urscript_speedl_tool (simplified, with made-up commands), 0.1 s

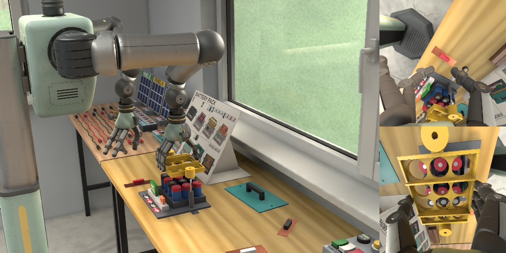R -63 614 1574, 0 100 -1, -93 0 -38, 117, tips 0 -69 145, 23 65 147, 0 66 147, -23 66 147. L -253 609 1726, 0 100 0, 61 0 79, 33, tips 0 26 144, 23 -102 129, 0 -25 146, -23 -103 129. Base. Camera 754, -1 29 96, 100 4 0

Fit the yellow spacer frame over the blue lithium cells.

right: speedl(in_tool([0.001, 0.004, 0.021, 0.00, 0.00, 0.00]), a=5)
right: rq_move(48)
right: set_thumb([0.000, 0.000, 0.000])
right: set_index([0.000, 0.000, 0.000])
right: set_middle([0.000, 0.000, 0.000])
right: set_ring([0.000, 0.000, 0.000])
left: speedl(in_tool([0.000, 0.000, 0.000, 0.00, 0.00, 0.00]), a=5)
left: rq_move(188)
left: set_thumb([0.000, 0.000, 0.000])
left: set_index([0.000, 0.000, 0.000])
left: set_middle([0.000, 0.000, 0.000])
left: set_ring([0.000, 0.000, 0.000])
set_base([0.000, 0.000, 0.00])
